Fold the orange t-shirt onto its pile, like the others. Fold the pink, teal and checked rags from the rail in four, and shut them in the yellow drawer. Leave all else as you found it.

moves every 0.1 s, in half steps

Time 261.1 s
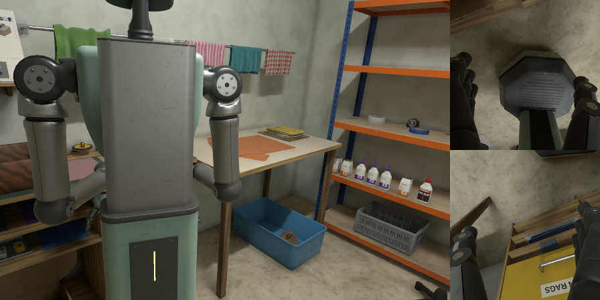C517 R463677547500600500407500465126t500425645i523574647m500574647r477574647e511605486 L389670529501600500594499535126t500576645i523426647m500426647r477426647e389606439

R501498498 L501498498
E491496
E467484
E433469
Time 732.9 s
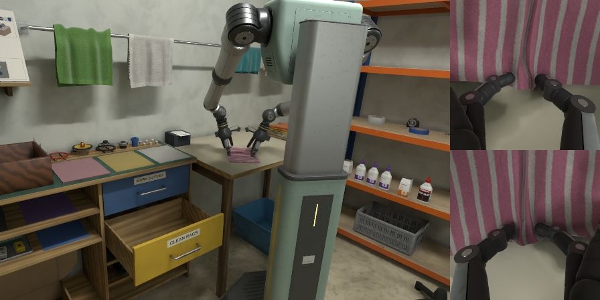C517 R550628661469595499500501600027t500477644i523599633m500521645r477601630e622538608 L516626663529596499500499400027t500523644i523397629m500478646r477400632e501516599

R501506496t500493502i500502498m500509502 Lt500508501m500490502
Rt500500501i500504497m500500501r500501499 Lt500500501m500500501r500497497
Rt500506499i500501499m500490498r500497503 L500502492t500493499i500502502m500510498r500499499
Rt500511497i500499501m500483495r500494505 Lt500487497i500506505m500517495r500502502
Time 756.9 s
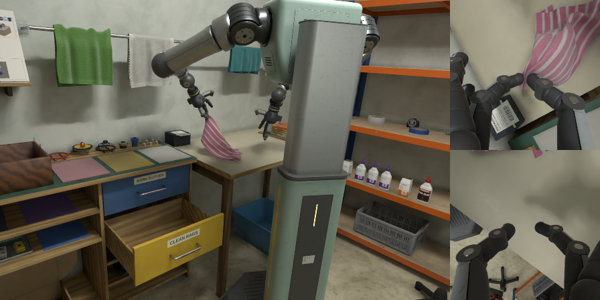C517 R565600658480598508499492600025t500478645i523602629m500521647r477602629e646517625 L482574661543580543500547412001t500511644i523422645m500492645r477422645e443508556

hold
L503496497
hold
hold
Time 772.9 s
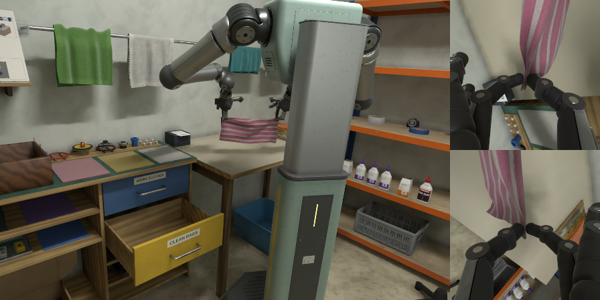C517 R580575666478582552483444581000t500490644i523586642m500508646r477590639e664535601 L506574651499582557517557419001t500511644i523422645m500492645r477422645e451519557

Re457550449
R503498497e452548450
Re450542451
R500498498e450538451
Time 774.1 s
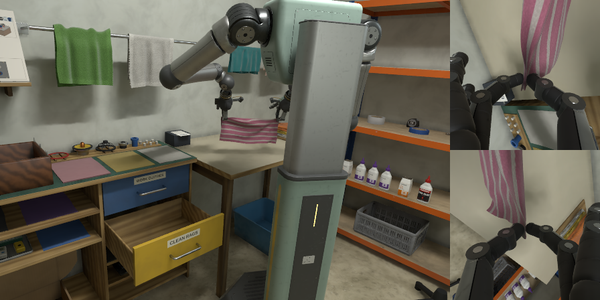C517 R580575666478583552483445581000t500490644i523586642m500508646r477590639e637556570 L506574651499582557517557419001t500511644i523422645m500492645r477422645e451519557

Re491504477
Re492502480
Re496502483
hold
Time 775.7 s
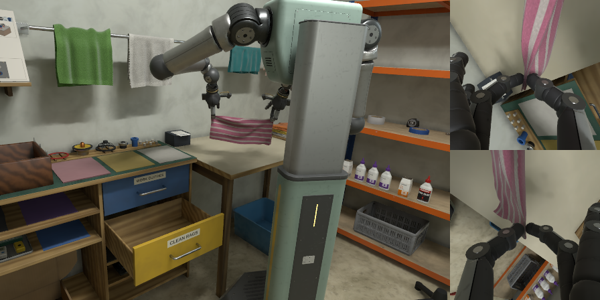C517 R568572643482587545497453588000t500490644i523586642m500508646r477590639e641557563 L492570644507588546503546411001t500511644i523422645m500492645r477422645e443510551

R478492454493508503500 L477490486492508498500e487478495
R478494454493508503500 L477490486494510499500
R479492456493508503500 L477492486494510501500
R482492461493506503500 L480492489494508501500
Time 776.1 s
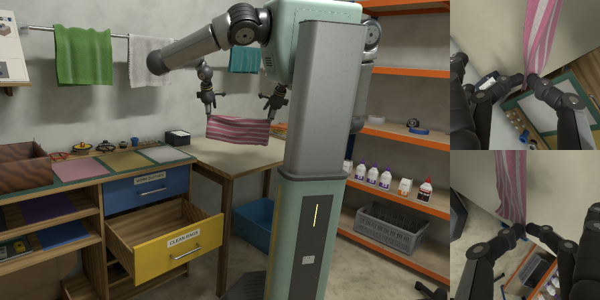C517 R563570632483589542504458591000t500490644i523586642m500508646r477590639e642556564 L486569641511591540497541409001t500511644i523422645m500492645r477422645e440506549

R485494468495504503500 L484492490494506499500
R488496473496504501500 L488494491496504499500
R494496482 L493496494498502501500
hold
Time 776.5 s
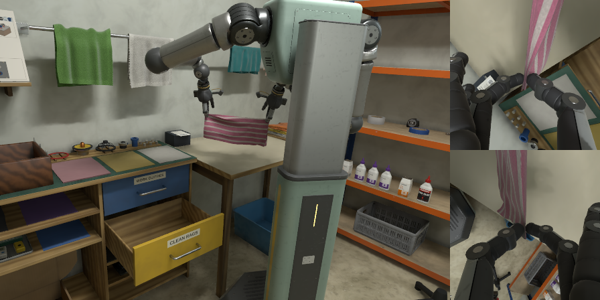C517 R560570627484590540506460592000t500490644i523586642m500508646r477590639e640556565 L483568640512592538494539408001t500511644i523422645m500492645r477422645e439504549

R502500499500500502500
hold
hold
hold
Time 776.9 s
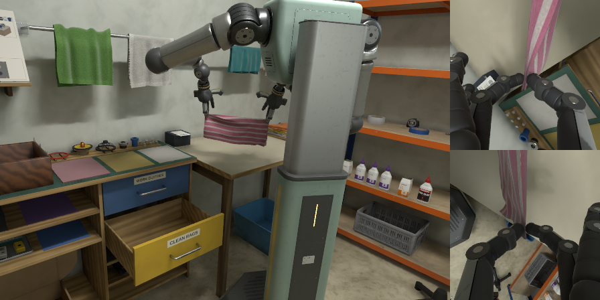C517 R560570627483590540507461592000t500490644i523586642m500508646r477590639e640556564 L483568640512592538494538408001t500511644i523422645m500492645r477422645e439504549

Re491502496
R502506499e491508496 L502506499e500508500
R503520497e496522499 L502520499e500522500
R504536499e500536502 L502538499e500536500
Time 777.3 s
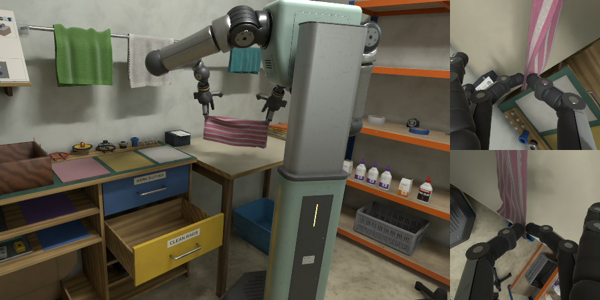C517 R560572627483590540507461592000t500490644i523586642m500508646r477590639e640559564 L483571640512592538494539408001t500511644i523422645m500492645r477422645e439506549

R502548499e501542502 L502548499e500546500
R502552499e503542503 L500550498e502548499
R502544499e500542502 L502542499e500544498
R502534499e494542499 L502534499e500540502
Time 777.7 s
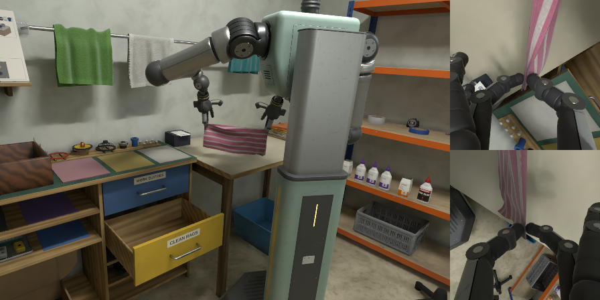C517 R560584627483590540507461592000t500490644i523586642m500508646r477590639e641568564 L483582640512592538494539408001t500511644i523422645m500492645r477422645e439516549

R502524499e486542499 L502522499e499536504
L502508499
hold
hold
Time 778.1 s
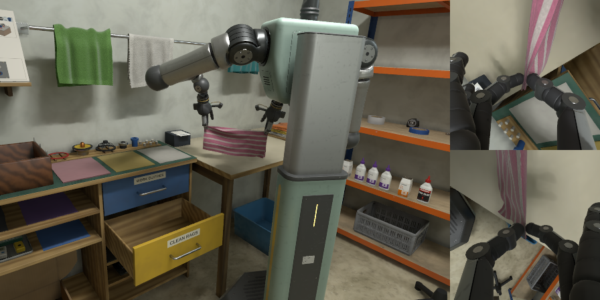C517 R560586627483590540507461592000t500490644i523586642m500508646r477590639e639573564 L483584640512592538494539408001t500511644i523422645m500492645r477422645e439521549

hold
hold
R502500499
R504502501 L502500500
R505510505 L503508505
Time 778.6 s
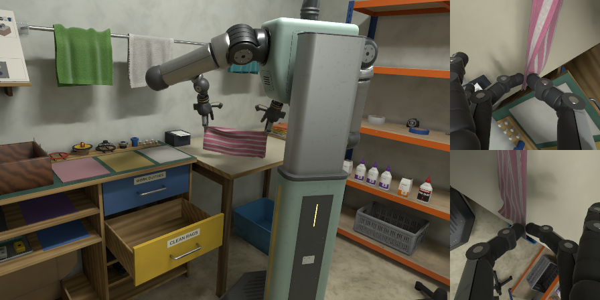C517 R560586627483590540507461592000t500490644i523586642m500508646r477590639e640573564 L483585640512592538494538408001t500511644i523422645m500492645r477422645e439521549

R506518512498500500500 L506518512500502500500
R508526516496500499500 L506524518498502500500
R508530520496500501500 L507528524
R509528525496500501500 L506526526498500501500
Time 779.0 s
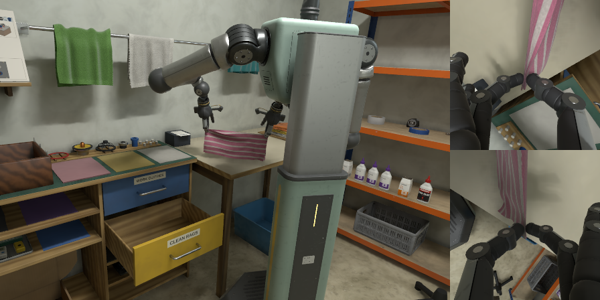C517 R561591630483591538506462592000t500490644i523586642m500508646r477590639e639573562 L484589643513592536493538408001t500511644i523422645m500492645r477422645e442524552

R509526525496500501500 L506526526496500501500
R509526525494500501500 L508524527494500501500
R510524527494500501500 L508522529494500501500
R508524529494500501500 L507522530494500501500
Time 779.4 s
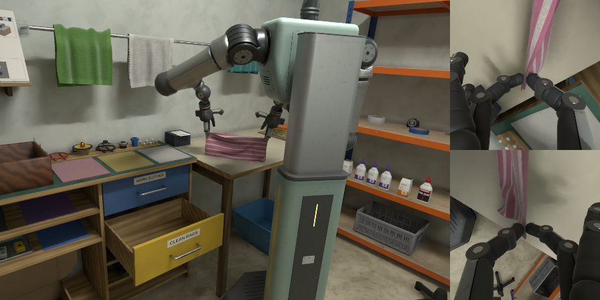C517 R563597637483593533507467594000t500490644i523586642m500508646r477590639e634574559 L485596650513594532493533406001t500511644i523422645m500492645r477422645e446527560

R507524530496500501500 L507522530496500501500
R509522531496500501500 L507522530496500501500
R509522531494500501500 L507522530493500503500
R507522530494500501500 L507522530493498503500
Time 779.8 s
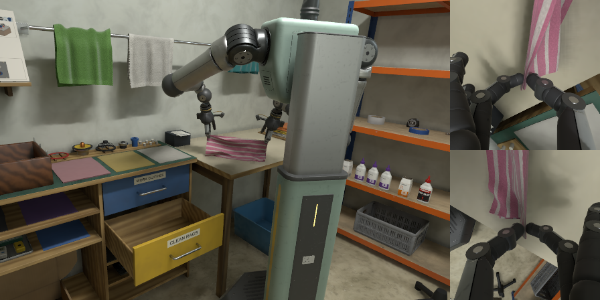C517 R564603644482594529507472596000t500490644i523586642m500508646r477590639e627574559 L487601657512595528493529405001t500511644i523422645m500492645r477422645e452528568

R507522530494500501500m500492497 L505522530494500501500
R507522530496500501500m500493497 L505522530496500501500
R507524530496500501500 L508522529496500501500
R508524529496500501500t500506497m500491496 L508522529496500501500
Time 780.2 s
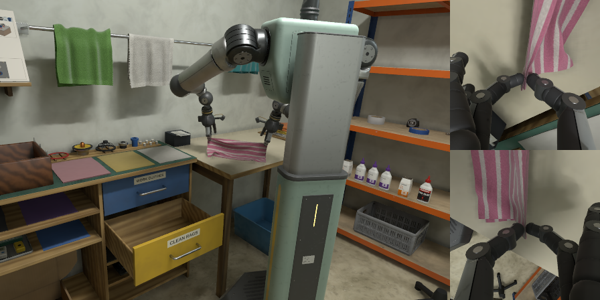C517 R565608651482595525507476597000t500490644i523586642m500508646r477590639e621573562 L488607664512596523493524403001t500511644i523422645m500492645r477422645e459529577

R508524527494500501500t500505498m500493497 L508524529496500501500
R508524529 L506524528496500501500
R506526528496500499500 L506524526496500501500
R506526526494500501500t500506498m500492497 L506524528496498501500
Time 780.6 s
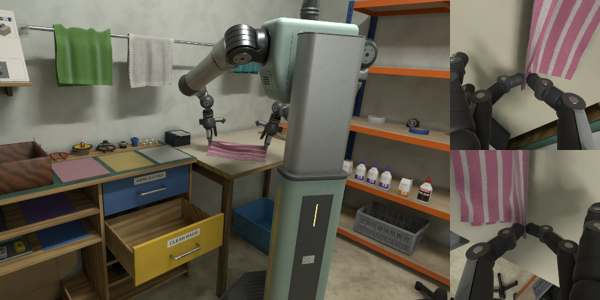C517 R566614658482596521507480598000t500490644i523586642m500508646r477590639e618572567 L489613671512597520493521402001t500511644i523422645m500492645r477422645e467528585

R508524527 L508524529494498501500
R508522529496500501500t500505498m500493497 L508522529494500501500
R508520527496500501500 L508520529
R505516522496500501500 L505516522498500501500
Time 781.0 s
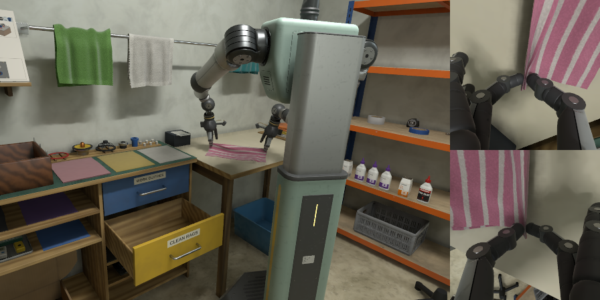C517 R567619664481597517507484598000t500490645i523586642m500508646r477590639e615570572 L490618677512598516493516402001t500511644i523422645m500492645r477422645e479525595

R504512517 L495500532501498502500
R504508517498500500500 L496500526501498502500e585464549
R507510516m500492497 L508510510499502504500e561480529
R507508514498500500500t500507497m500490496 L512522491494502501500t500494498m500508497e523500507
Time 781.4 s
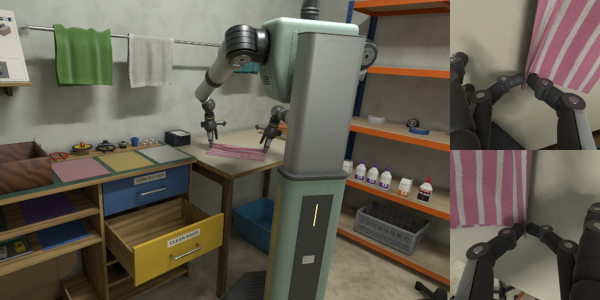C517 R568622668481597515507486599000t500490645i523586642m500508646r477590639e614569577 L491620683511598515493516402001t500511644i523422645m500492645r477422645e494519604

R504508511t500508497m500488495r500499500 L504512501496500501500t500495498m500507497e502508499
R501506513498500501500t500506498i500503498m500492497 L503506507498500501500e501514494
R503506515t500505498i500504497m500493497 L506506510
R503504513r500496502 L504504507498500501500
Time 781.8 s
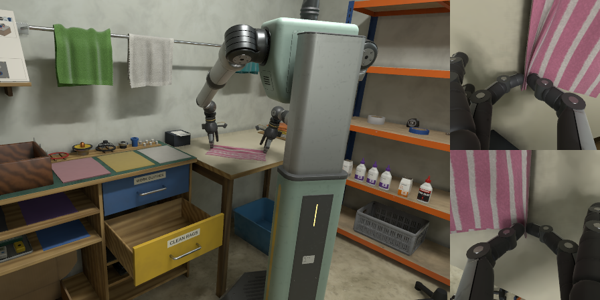C517 R568624671481597513507488599000t500490645i523585642m500508646r477588640e613568580 L491623685511599512493513401001t500511644i523422645m500492645r477422645e495521603

Rm500492497r500495503
Rr500495503 L501496496
Rr500496502 L499496496502500500500
L501496494
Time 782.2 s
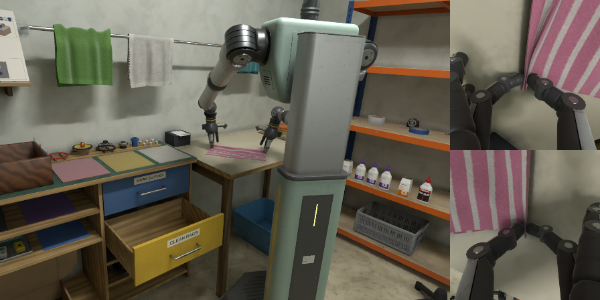C517 R569625672481597513507488599000t500490645i523585643m500508646r477584643e613567581 L492623686511599511493512401001t500511644i523422645m500492645r477422645e495523603

R502500499
Rr500498501
hold
hold
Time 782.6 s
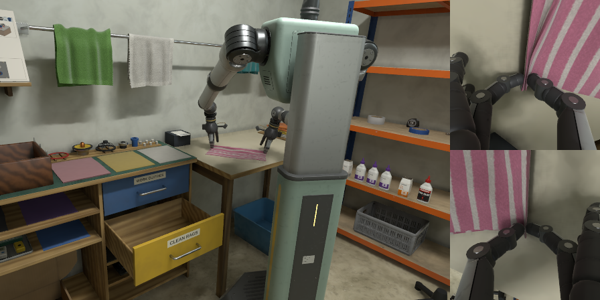C517 R569625672481597513507488599000t500490645i523585643m500508646r477581644e613567581 L492624686511599511493512401001t500511644i523422645m500492645r477422645e495523603

R500498502t500504498i500507496m500494497r500503498 L500496498502500499500t500496499i500496498m500505498r500496498e499514494
R501496506t500502499i500512491m500497499r500512493 L501496504505500497500t500499500i500486492m500501500r500488493e498520489
R502496509t500496500m500504500r500514492 L503498507507500497500t500505501i500480488m500494502r500482489e500520490
R502498509t500497500i500516488m500502500r500513491 L504496509509500498500t500503501i500483489m500496502r500486491e502516492
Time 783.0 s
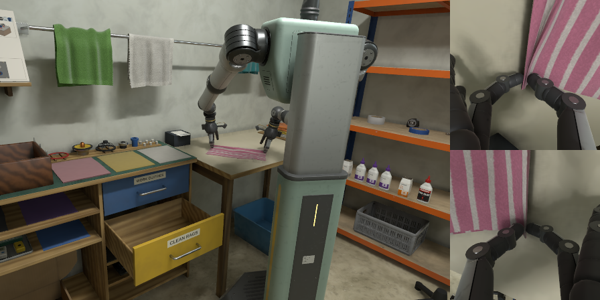C517 R569625674481597513507488599003t500489645i523591638m500509646r477593637e612567582 L491624688513598515493516402006t500513645i523407637m500489646r477409638e495526601

R502498509t500495501m500506501r500511491 L504496507509500498500t500506501i500487491m500493501r500487491e502518490
R502496509t500498501m500502501r500508493 L504494507509500498500t500502500i500493494m500499500r500491493
R503496507t500496500i500504496m500504500r500506495 L504496507508500500500t500504500m500496500
R503498507t500493500i500502498m500506500 L504496507508500500500t500506500i500498498m500494500
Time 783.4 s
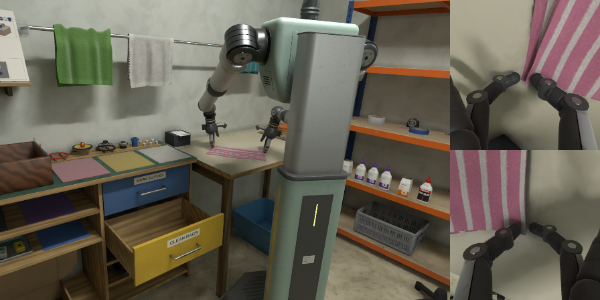C517 R569624676481597513507488599011t500485645i523601631m500513646r477602630e612566584 L492624691514597521493522403014t500517645i523400632m500485647r477398630e495529599

Rt500493500i500502498m500507500 L503494503506500499500t500507500m500493500r500499499
Ri500503498 L502494499t500505500i500496496
Rt500497500i500504497
Ri500502498 Li500497497
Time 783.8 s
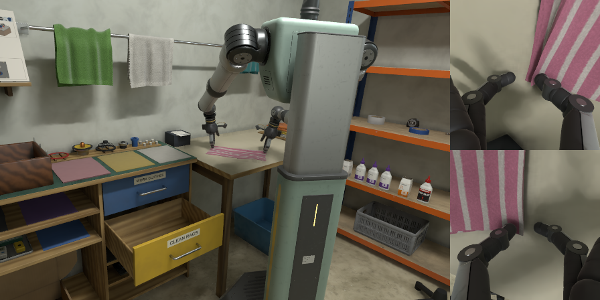C517 R569625677481597513507488599022t500479645i523602630m500519647r477602629e612566585 L492623692514596523493524403025t500522645i523400631m500479647r477398629e495530599

hold
Li500496497
R502498500i500502498
R501498502 L504496501504500501500i500498498
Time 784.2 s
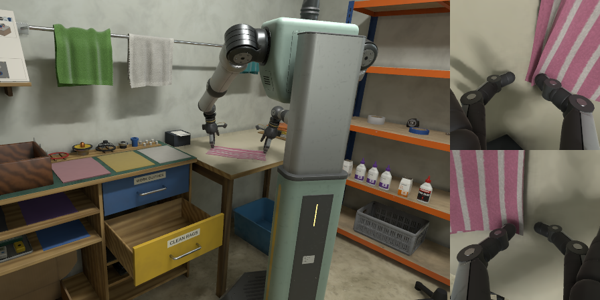C517 R569625677481597513507488599023t500479645i523601631m500520647r477602629e612566585 L492623693514596523493524403026t500522645i523397629m500479647r477398629e495530599

R503496507t500499500m500501500 L504496509508500500500t500501500m500499500
R504496509 L505494514510500500500
R504494509 L506492512512498501500
R501492504 L505492505512500501500
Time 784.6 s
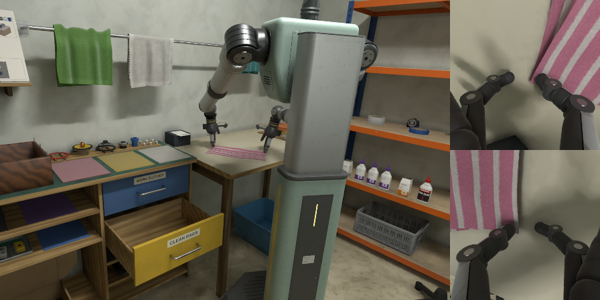C517 R570624679481597513507488599025t500478645i523601631m500520647r477602629e612565587 L493623696514595529494530405027t500523645i523397629m500478647r477398629e496532598

R500488500498500500500 L500488498508500500500
R500478498 L501474496504500499500
R500468500 L503466495502500499500
R502462499 L502462492502500499500
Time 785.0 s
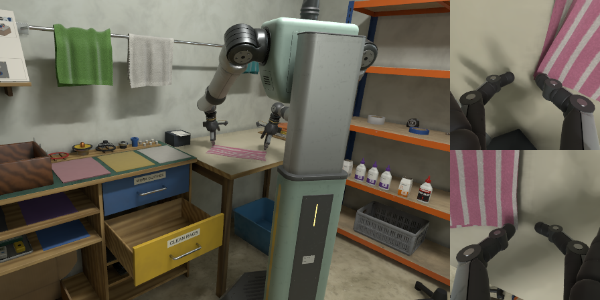C517 R569619679481597513507488599025t500478645i523601631m500521647r477602629e611564587 L493618696514593533494534406027t500523645i523397629m500478647r477398629e494538593

R502462499 L501462494
R502466499 L501466496502500500500
R500474498 L503474497
R500486498 L503486495
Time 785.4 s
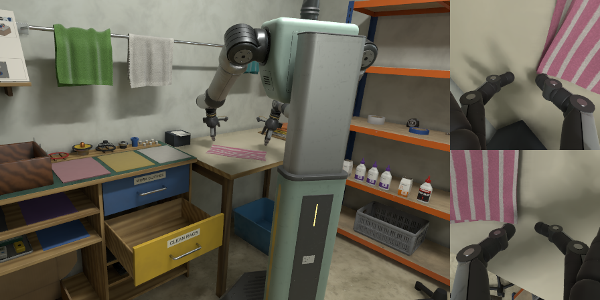C517 R570613679481597513507488599025t500478645i523601631m500521647r477602629e609564587 L493612696514593534494535407027t500523645i523397629m500478647r477398629e493541590

L503492497
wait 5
L503496497
hold
hold
R503494503502496500500 L517492490499496498500
